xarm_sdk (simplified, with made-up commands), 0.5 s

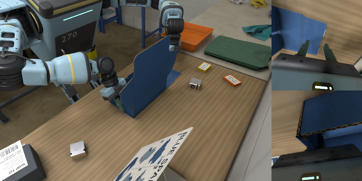R 550 -132 24, 44 -1 -90, 3 100 0, 9. L 545 257 49, -1 -7 -100, 2 100 -7, 50. Base. Camera 937 -479 595, -49 55 -68, 77 64 -4
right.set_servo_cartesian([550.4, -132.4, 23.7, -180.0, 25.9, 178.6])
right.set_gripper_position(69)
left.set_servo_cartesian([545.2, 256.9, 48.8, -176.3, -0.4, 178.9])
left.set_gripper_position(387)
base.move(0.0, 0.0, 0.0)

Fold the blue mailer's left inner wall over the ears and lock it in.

right.set_servo_cartesian([553.0, -136.0, 13.6, -179.5, 27.0, 178.9])
right.set_gripper_position(0)
left.set_servo_cartesian([546.7, 257.0, 9.8, -176.3, -0.2, 178.5])
